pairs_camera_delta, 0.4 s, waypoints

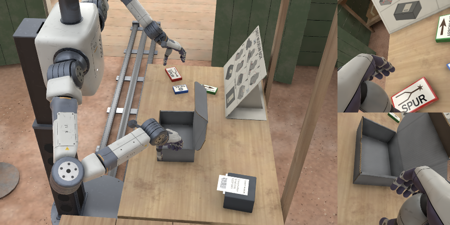R -11 150 1619, 0 76 65, 53 -55 65, 55, tips 15 11 124, 21 82 126, 4 82 125, -13 82 122, -27 84 109. L 28 -265 2184, 0 76 66, -94 22 -26, 85, tips 14 4 125, 21 -97 125, 4 -97 126, -13 -97 122, -28 -98 106. Base. Camera 2134, 0 -75 -66

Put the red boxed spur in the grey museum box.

R: position x=+0 y=+0 z=+0 grip=-1 thumb thumb_x=+0 thumb_y=+0 thumb_z=+0 index index_x=+0 index_y=+1 index_z=+0 middle middle_x=+0 middle_y=+0 middle_z=+0 ring ring_x=+0 ring_y=+0 ring_z=+0 little little_x=+0 little_y=+0 little_z=+0 | L: position x=+0 y=+57 z=+49 rotation rx=+0.1 ry=+0.1 rz=+0.1 grip=-1 thumb thumb_x=+0 thumb_y=+0 thumb_z=+0 index index_x=+0 index_y=+0 index_z=+0 middle middle_x=+0 middle_y=+0 middle_z=+0 ring ring_x=+0 ring_y=+0 ring_z=+0 little little_x=+0 little_y=+1 little_z=+0 | base forward=+0 left=+0 turn_left=+0.0
